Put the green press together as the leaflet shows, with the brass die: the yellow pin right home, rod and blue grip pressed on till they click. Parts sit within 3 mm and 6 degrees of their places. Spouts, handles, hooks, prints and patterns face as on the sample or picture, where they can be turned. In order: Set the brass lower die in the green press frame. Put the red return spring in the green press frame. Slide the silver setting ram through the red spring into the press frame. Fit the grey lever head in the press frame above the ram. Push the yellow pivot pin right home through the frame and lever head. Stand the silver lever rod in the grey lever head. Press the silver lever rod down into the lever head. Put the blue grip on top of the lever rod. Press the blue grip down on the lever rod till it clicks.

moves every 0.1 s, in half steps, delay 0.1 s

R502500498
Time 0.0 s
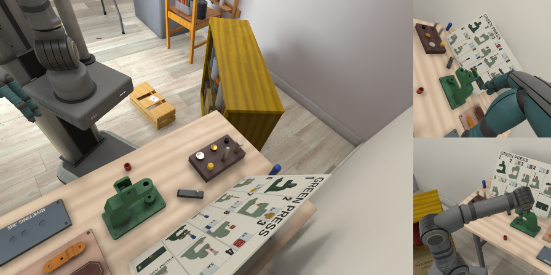C553 R417583329500600500588500453080t513490603i518589604m503590605e389545416

B502503496
B507512485
B514525469
B521538454
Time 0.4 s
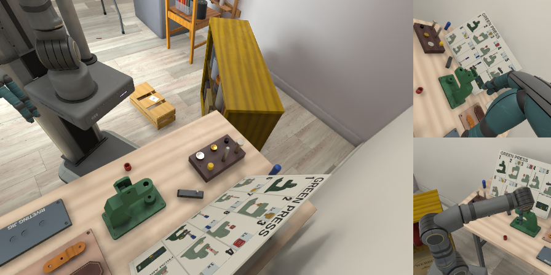C553 R416583329500600500587500450080t513490603i518589604m503590605e390545417

B527547442
B531553434
R502500500 B534556429
B534556428
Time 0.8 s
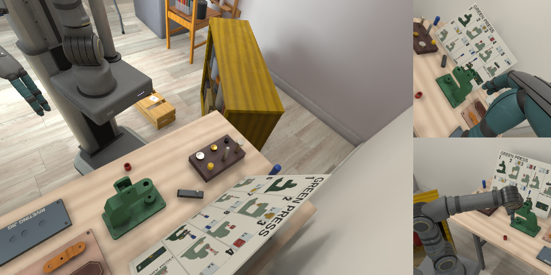C553 R421583337500600500576500435080t513490603i518589604m503590605e413545428

B533554431
B529548438
B523540449
B516529463
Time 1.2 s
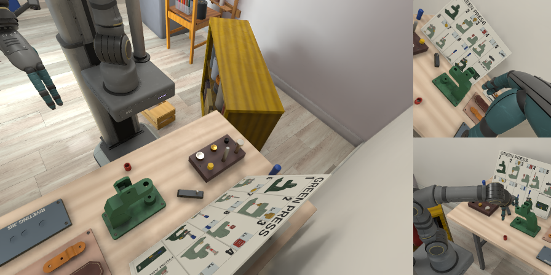C553 R427583342500600500563500422080t513490603i518589604m503590605e434545433

B509517479
hold
hold
hold
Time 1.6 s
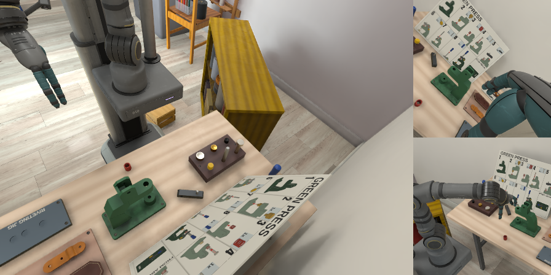C553 R427583343500600500560500420080t513490603i518589604m503590605e439545434

hold
hold
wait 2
Rm500499500
Ri498500500m500487500
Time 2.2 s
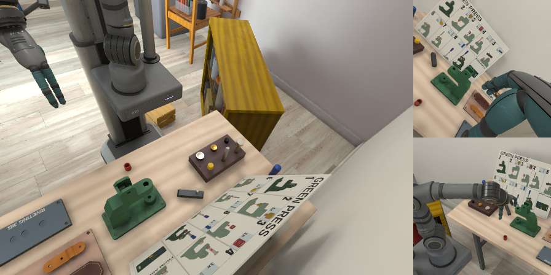C553 R427583343500600500560500420080t513490603i518589604m503589605e439545434

Ri497500500m500460488
Ri496500500m501454471
Ri497500500m502466461
Rm502485470
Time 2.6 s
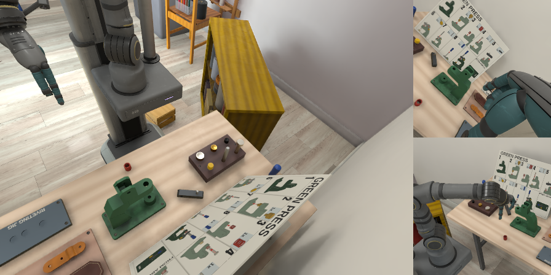C553 R427583343500600500560500420063t513490603i514589604m504541578e439545434

Rm501496485
hold
hold
R510504484t500505501i500495501
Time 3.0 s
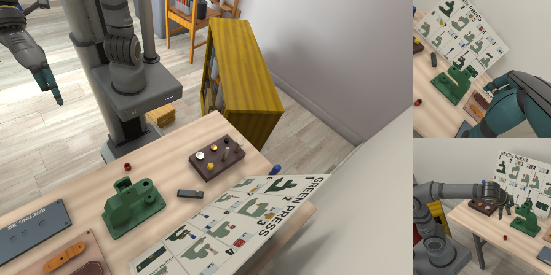C553 R427583343500600500560500420061t513490603i513589604m505537563e439545434

R522512466t500511501i500490501
R543520441t500513501i500488501
R561528419t500512500i500487500
R579536407t500511500i500487500
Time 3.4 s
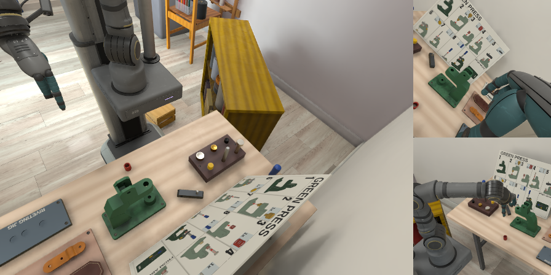C553 R431585338500600500560500420043t513501605i513577605m505537563e438544431

R595540405498500502500t500512500i500489500
R607544415492498506500t500512499i500490499m500500499
R617544427486496512500t499500500i500499500
R627546444482494518500t500501500i499500500
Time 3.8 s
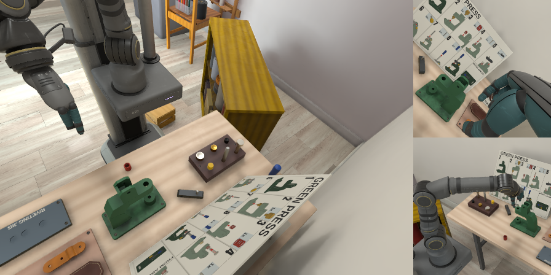C553 R447592322498600498561500421022t513515604i513563605m505537562e439545420

R635546460480492520500t501511498i501487498m500500499
R638546478478492522500t500501500i499500500m500500501
R640546494476492522500t500499500i500503500m500500501
R642544512476492522500
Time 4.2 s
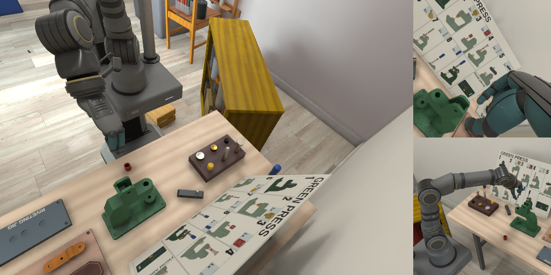C553 R465598317488599489564499423017t513518604i513559605m505537562e441545418

R642542526476490522500
R640540540476490522500
R635540552476490522500
R631542564478490522500
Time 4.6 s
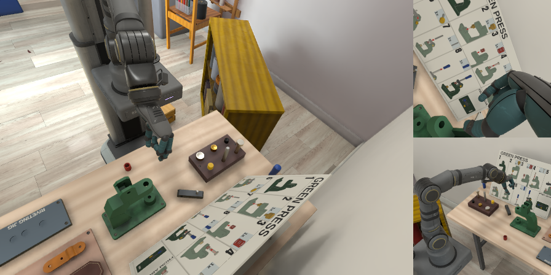C553 R486605321477594476567498426022t513515604i513564605m505537563e444545419

R627542572478492522500
R621542579478492522500
R613544585476492522500
R605550591476492522500
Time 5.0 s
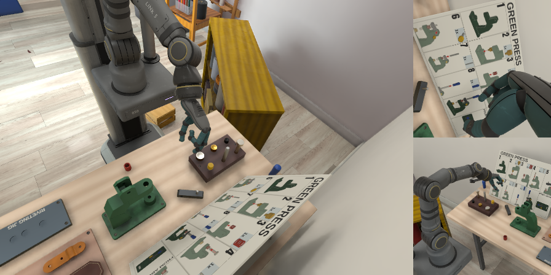C553 R507612334466586463571498430022t513515604i513564605m505537563e449546419

R597556595476492522500
R587566597476492522500
R577578595478492522500
R563592585478492520500
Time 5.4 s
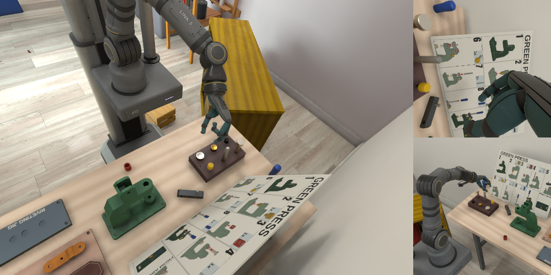C553 R520620346459578452574498433022t513515604i513564605m505537563e454547417

R549606575478492520500
R535618558478492520500
R523622542480492520500
R514610526484492518500
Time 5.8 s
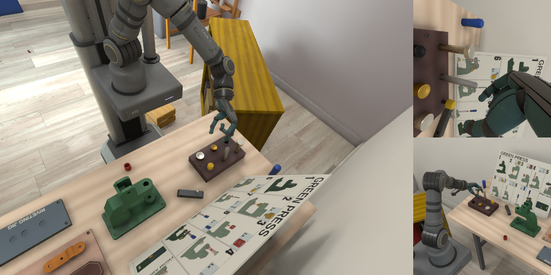C553 R527636357453566442577499436022t513515604i513564605m505537563e467552413

R508590514488494514500
R502556506492496508500
R500530502
hold
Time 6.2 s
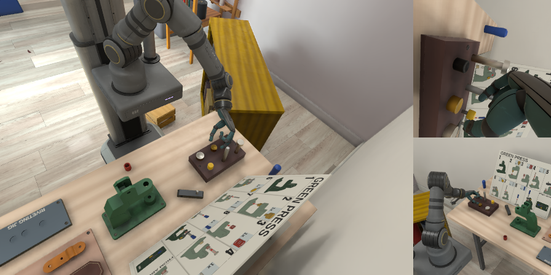C553 R529649360450559436579500438022t513515604i513564605m505537563e478560410

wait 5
R498498496
hold
hold
hold
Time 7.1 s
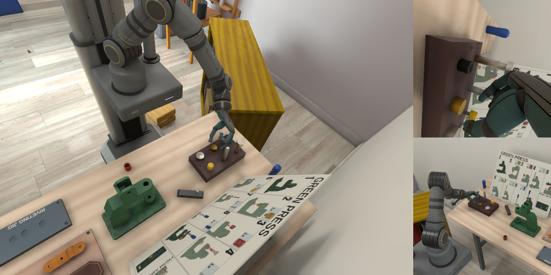C553 R528650360450558436579500439022t513515604i513564605m505537563e479561409

hold
R496512500500500502500t500501500
R494526500t500508499i500493499m500500499
R494536500t500502500i500499500m500499500
R496536500t500506500i500495500m500500499
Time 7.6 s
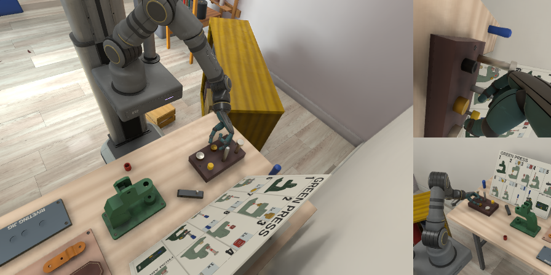C553 R528653360450558436579500439016t513519604i513560604m505537562e480562409

Rt500498501i500501501m500500501
R498514498m500501500
Rt500497500m500500501
hold
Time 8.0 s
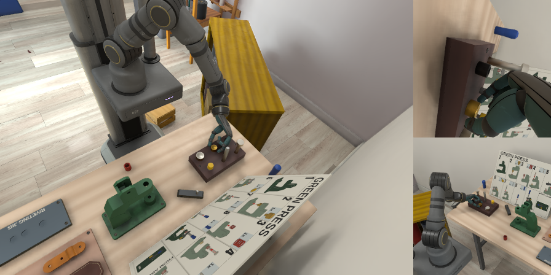C553 R528656360450558436579500439018t513518605i513561605m505537562e482564408

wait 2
Rt500503500i500497500
Rt500505500i500495500m500500499
Rt500505500i500495500
Rt500504500i500495500
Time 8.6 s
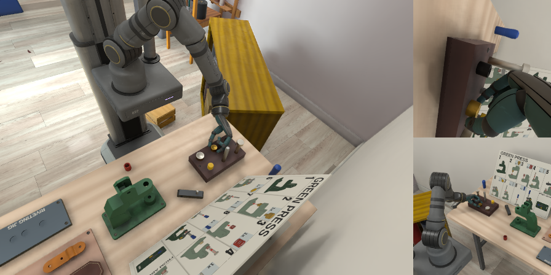C553 R528656360450558436579500439013t513521604i513557605m505536562e482564408

Rt500499500i500495500
Ri500495500
Rt500503499i500497499
Rt501508498i501496498m500500498
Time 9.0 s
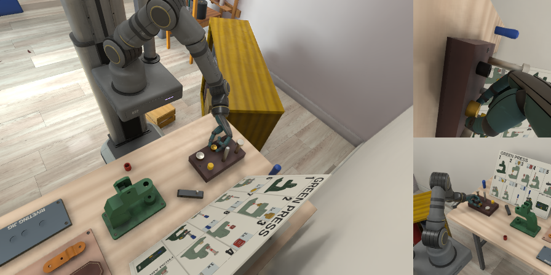C553 R528656360450558436579500439011t513521604i513553605m505537562e482564408

R500496500t501508499m500500497
R500482500i500496499
R498466500t500506499i500495499m500500497
R490458494
R478458488500504500500m500500497
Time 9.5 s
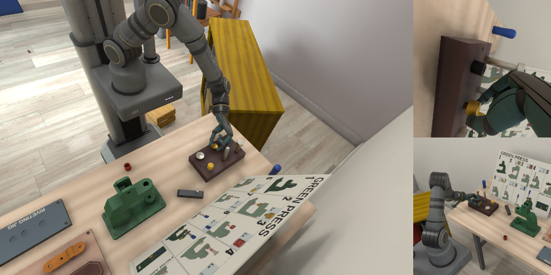C553 R527653360450558436579500439010t513523604i513554605m506537558e480562409

R456458471500510500500
R435456453500518500500
R415458433500524500500
R405464417500528500500
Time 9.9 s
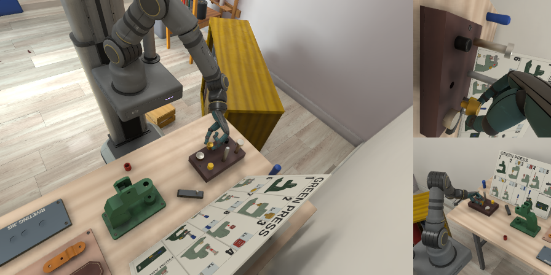C553 R519646354445558439574500433010t513523604i513554605m506537556e474557410

R401474405500530500500
R399486397500530500500
R401498393500530500500e476504462
R403508391500530500500
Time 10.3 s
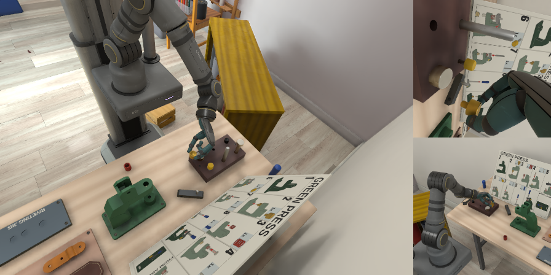C553 R504643339437558449563500422010t513523604i513554605m506537556e469555407

R405518389500532500500
R405524389500532500500
R405530395500530500500
R407534403498528500500
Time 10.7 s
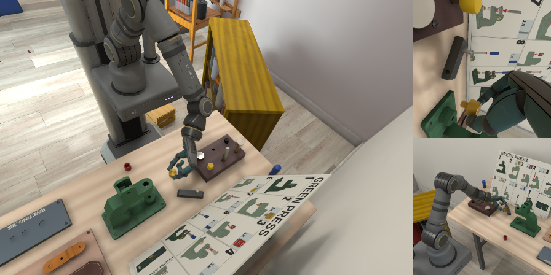C553 R489647323429558461549501413010t513523604i513554605m506537556e468559398

R417528423498524500500
R433522443498518500500
R456510465500512500500
hold
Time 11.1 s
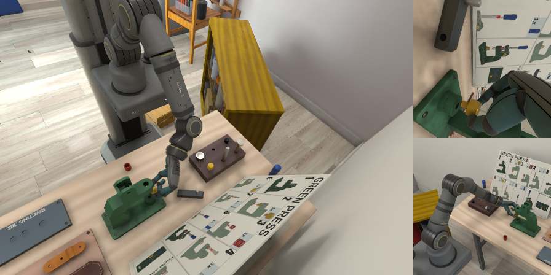C553 R479650313425558468539500408010t513523604i513554605m506537556e468563393

hold
R496500498
R498500500
hold
hold
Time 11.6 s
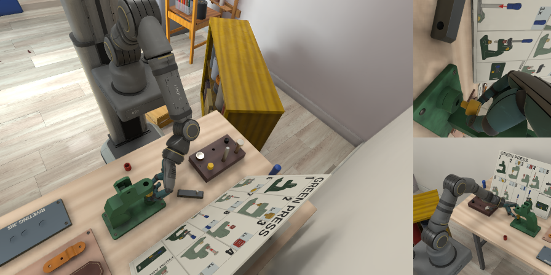C553 R477651312424558469538500407010t513523604i513554605m506537556e468563392

hold
hold
R500500500
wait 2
R500502502500500498500
R498504502500500496500
R498508502t499505499i501494499
R498510500
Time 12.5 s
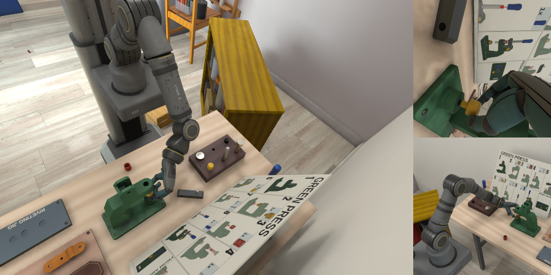C553 R477651312425559469538500407010t513523604i513554605m506537556e468563392

R498512500
R500514498
R500516500
R500518500
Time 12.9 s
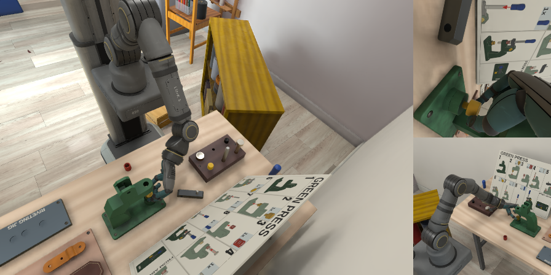C553 R477654312425559469538500407010t512523604i513554606m506537556e468564391

hold
hold
hold
hold
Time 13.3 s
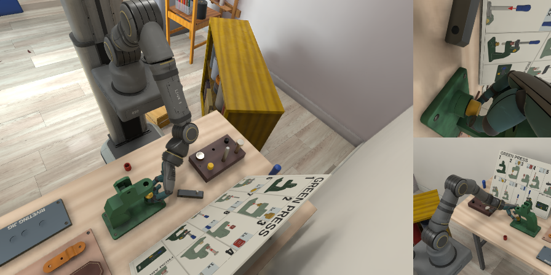C553 R477655312425559469538500407010t512523604i513554606m506537556e469565390

R498502500t500504499i500495498
Rt500501500i500498500
Rt500499500i500501500
R500498500t500499500i500501500
Rt500498500i500502500
R502496500t500497500i500502500
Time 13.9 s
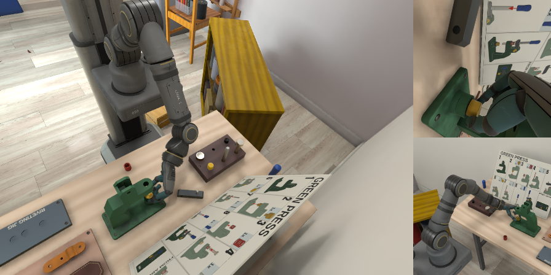C553 R477656312425559469538500407012t512521604i513556606m506537556e469565390

R514492504t500494500i500507500m500500501
R528488510t500494500i500507500m500500502
R538486514t501496500m500500505
R540484516m500500505
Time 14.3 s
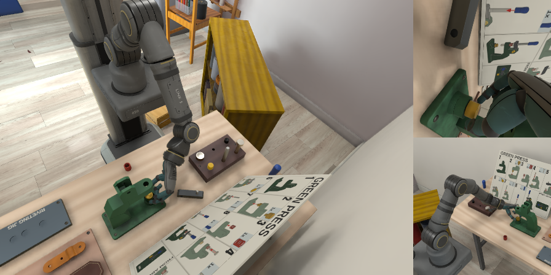C553 R479654313425559469538500407021t512516604i513563606m506536557e469565391

R530488512
R518492506
hold
Rm500500501
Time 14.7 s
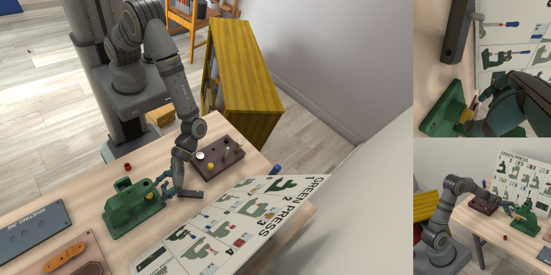C553 R483653315425559469538500407022t512515604i513564606m506536562e470565392

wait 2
Rt500499500i500501500
Rt500494501i501508501m499501510
Rt500485501i504516501m498510528
Rt500479499i506521499m499535539
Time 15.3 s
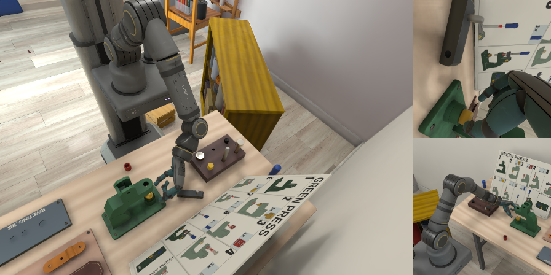C553 R484653315425559469538500407025t512513605i513566606m505536565e470565392

Rt500481498i505516497m500546531
Ri504509498m502541514
Rm502524502
hold
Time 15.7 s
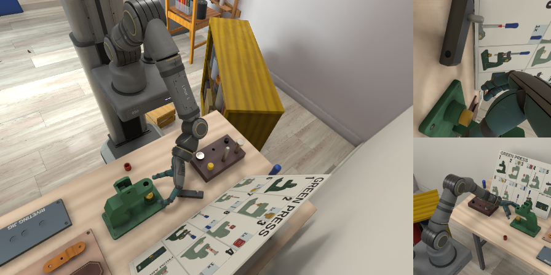C553 R484653315425559469538500407080t512491604i519588605m505579606e470565392

hold
hold
R498494512500504496500t500505501i500492501m500495499
R498490526500508494500t500510501i500487501m500489500
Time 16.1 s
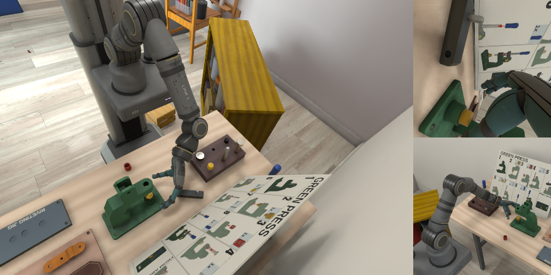C553 R484653315425559469538500407080t512490603i520589604m506589606e470565392

R493484546502516490500t500515501i500487500m500488500
R489482560502526486500t500512500i500489500m500488500
R471488568502534482500t500511500i500488500m500488500
R453496567502540478500t500512500i500489500m500488500
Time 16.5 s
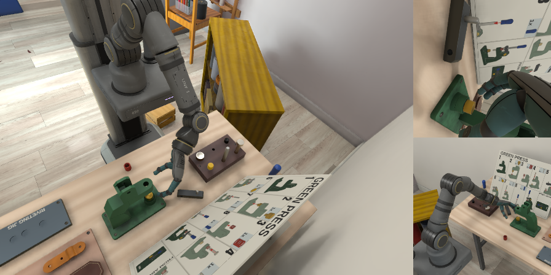C553 R482650324427564478527498404052t512506605i520570605m506572605e469561396

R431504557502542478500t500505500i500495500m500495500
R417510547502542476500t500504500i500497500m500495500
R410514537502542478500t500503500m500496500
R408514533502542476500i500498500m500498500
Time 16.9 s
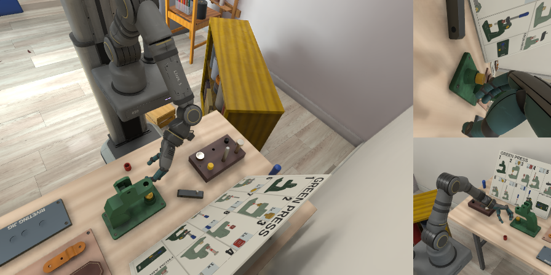C553 R473651332431572492508497400039t512513605i520564605m506565605e465558398

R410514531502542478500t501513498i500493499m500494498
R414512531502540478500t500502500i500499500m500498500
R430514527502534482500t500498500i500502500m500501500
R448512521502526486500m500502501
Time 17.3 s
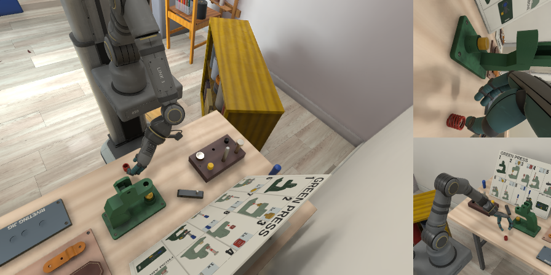C553 R459654337440580507486498401028t513520604i520560605m506561605e460555400

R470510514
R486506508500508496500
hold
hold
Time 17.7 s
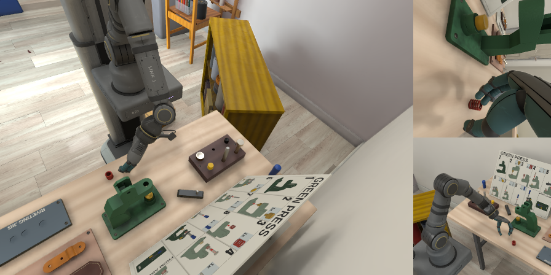C553 R454656340445583513477500403034t512516604i520563605m506563605e457553401

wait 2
R492494494498504496500
R484490490496508490500
R470486482494516482500
R460488476492520476500
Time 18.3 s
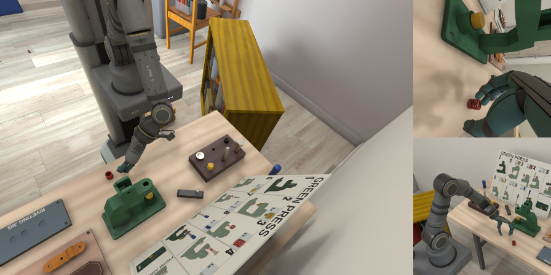C553 R453655339449585513474499404034t512516604i520563605m506563605e456553401

R454490471490522472500
R452494469488524470500
R450498469488524470500
R452502471488522470500
